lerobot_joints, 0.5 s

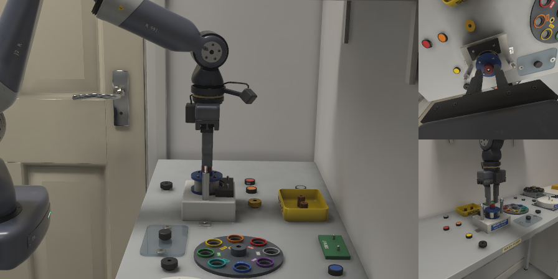R joints -7 33 83 0 64 10, 516 60 964, -1 0 -100, -4 -100 0, 29. Torso joints 483. Camera 499 -1178 1340, 2 96 -26, 100 -1 1
{"j1.pos": -7.5, "j2.pos": 32.6, "j3.pos": 83.2, "j4.pos": -0.1, "j5.pos": 64.4, "j6.pos": 9.6, "grip.pos": 26, "t1.pos": 483.1}

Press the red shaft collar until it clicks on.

{"j1.pos": -7.5, "j2.pos": 33.3, "j3.pos": 84.0, "j4.pos": -0.1, "j5.pos": 63.0, "j6.pos": 9.7, "grip.pos": 26, "t1.pos": 483.1}
